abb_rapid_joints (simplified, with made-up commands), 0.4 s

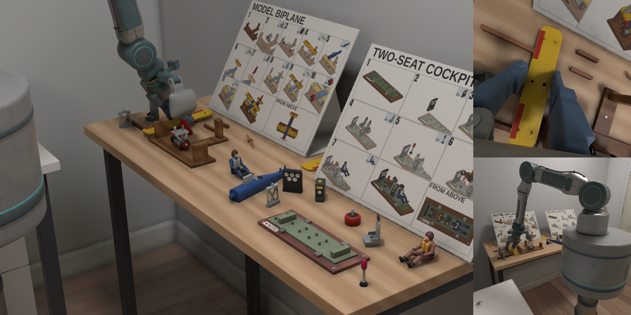R joints -7 67 98 -155 18 -12, 683 47 21, 53 -7 -85, -13 -99 0, 43. Torso joints 337. Base. Camera -646 -1339 726, 68 62 -39, 66 -75 -4
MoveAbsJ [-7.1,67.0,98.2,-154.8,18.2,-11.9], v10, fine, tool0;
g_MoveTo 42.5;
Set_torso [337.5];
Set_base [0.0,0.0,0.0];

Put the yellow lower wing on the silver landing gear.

MoveAbsJ [-7.1,65.7,99.0,-154.3,17.9,-12.5], v20, fine, tool0;
g_MoveTo 38.7;
